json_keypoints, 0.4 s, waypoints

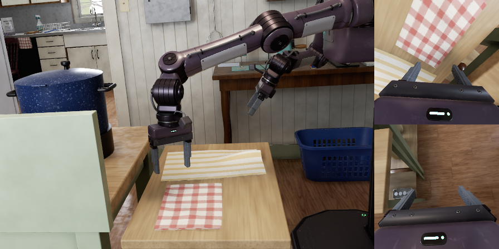R 404 -122 794, 56 0 -83, 0 -100 0, 110. L 639 459 799, 4 0 -100, 85 52 3, 80. Camera 449 1464 1224, 13 -95 -29, -99 -11 -8
{"right": {"points": [336.2, -122.5, 893.4, 403.6, -57.1, 794.4, 403.9, -187.1, 794.0]}, "left": {"points": [634.9, 458.9, 918.5, 681.9, 485.7, 800.2, 596.8, 433.3, 796.9]}}

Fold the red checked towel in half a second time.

{"right": {"points": [336.1, -122.3, 893.6, 403.5, -56.9, 794.6, 403.8, -186.8, 794.2]}, "left": {"points": [629.7, 450.5, 915.6, 656.2, 487.8, 793.9, 605.5, 401.7, 797.6]}}
